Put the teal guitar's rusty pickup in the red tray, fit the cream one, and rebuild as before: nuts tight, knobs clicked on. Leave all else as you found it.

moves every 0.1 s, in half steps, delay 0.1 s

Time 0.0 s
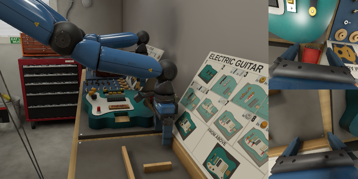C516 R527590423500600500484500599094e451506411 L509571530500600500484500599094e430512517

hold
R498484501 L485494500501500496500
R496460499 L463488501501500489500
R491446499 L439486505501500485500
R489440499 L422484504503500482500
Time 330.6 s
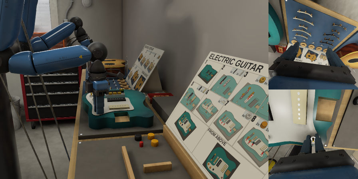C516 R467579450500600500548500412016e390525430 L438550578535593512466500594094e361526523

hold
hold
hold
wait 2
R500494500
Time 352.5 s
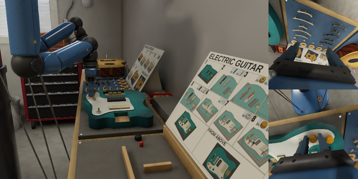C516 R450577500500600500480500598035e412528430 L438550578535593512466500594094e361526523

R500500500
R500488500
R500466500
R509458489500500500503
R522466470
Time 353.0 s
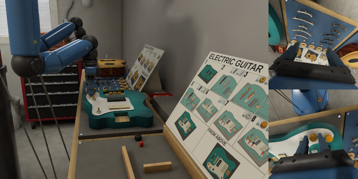C516 R450574500500600500480500598035e413528430 L438550578535593512466500594094e361526523

R538480448
R554490426
R561496415
R562500413
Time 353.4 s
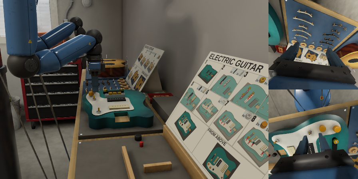C516 R458569489499600500480500598038e409528428 L438550578535593512466500594094e361526523

R564500412
R564500412
R565500414
R567502413
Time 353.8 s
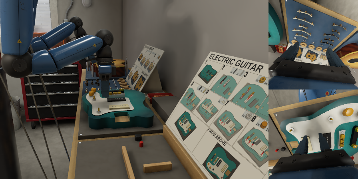C516 R472568470499600501480499598038e405528430 L438550578535593512466500594094e361526523

R566500412
R564500412
R564500412
R566500412
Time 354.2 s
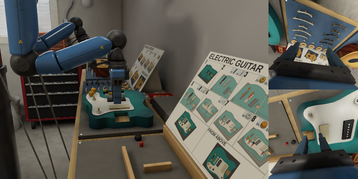C516 R486568451499600501480499598038e410528435 L438550578535593512466500594094e361526523

R565504414
R564514417
R553532428
R538552448
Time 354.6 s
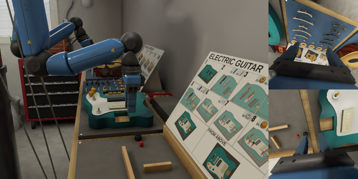C516 R500570432499600501480499598038e422528436 L438550578535593512466500594094e361526523

R524560469
R510554486
R503538497
R502518499
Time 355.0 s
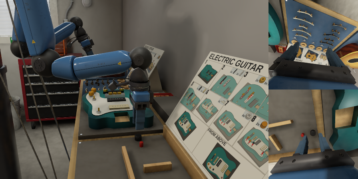C516 R506582424499600500480500598038e427528435 L438550578535593512466500594094e361526523

R500506500
hold
R500500500
hold
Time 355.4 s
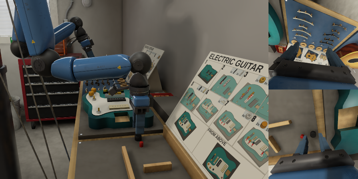C516 R506584424500600500480500598038e427528435 L438550578535593512466500594094e361526523

hold
hold
R500518500
R500536500
R500540500
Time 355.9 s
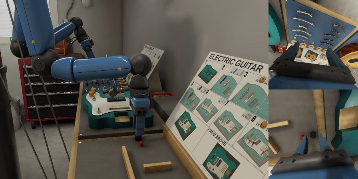C516 R506587424500600500480500598038e427528435 L438550578535593512466500594094e361526523

R500532500
R500518500
hold
hold
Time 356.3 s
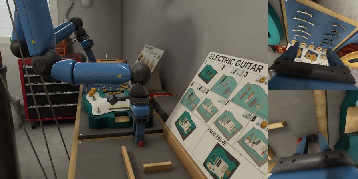C516 R506593424500600500480500598038e427528435 L438550578535593512466500594094e361526523

R499498498500500500477
R499500498
R500500500
hold
hold
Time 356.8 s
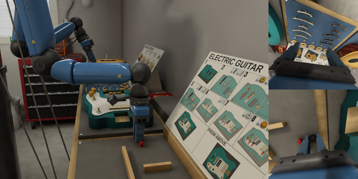C516 R506593424500600500480500598025e427528435 L438550578535593512466500594094e361526523

hold
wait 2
R500476500
R500448500
R497420503
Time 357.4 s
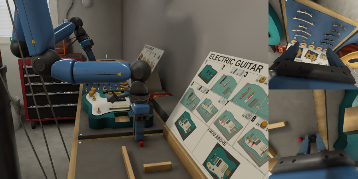C516 R506589424500600500480500598024e427528435 L438550578535593512466500594094e361526523

R491404511
R478408530
R461424550
R446452568
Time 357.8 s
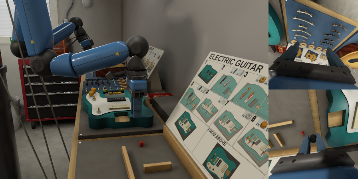C516 R502570428500600500480501598024e425528436 L438550578535593512466500594094e361526523

R437478579
R433492585
R433498587
R433502587
